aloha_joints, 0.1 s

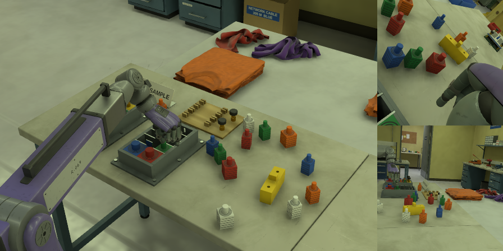R joints -38 92 98 -37 -90 86, 587 285 115, -1 0 -100, 66 -75 -1, 14, tips 15 24 122, 15 71 123, 6 37 86, -8 31 78, -18 33 70. Torso joints 652. Base. Camera -2 -914 1115, 39 72 -58, 87 -50 -3
[-0.667, 1.613, 0.098, -0.639, -1.577, 1.498, 0.15, 0.015, 0.024, 0.122, 0.015, 0.071, 0.123, 0.006, 0.037, 0.086, -0.008, 0.031, 0.078, -0.018, 0.033, 0.070, 0.652, 0.000, 0.000, 0.000]

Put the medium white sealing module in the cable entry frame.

[-0.589, 1.614, 0.078, -0.646, -1.591, 1.514, 0.15, 0.015, 0.024, 0.122, 0.015, 0.071, 0.123, 0.006, 0.037, 0.086, -0.008, 0.031, 0.078, -0.018, 0.033, 0.070, 0.652, 0.000, 0.000, 0.000]
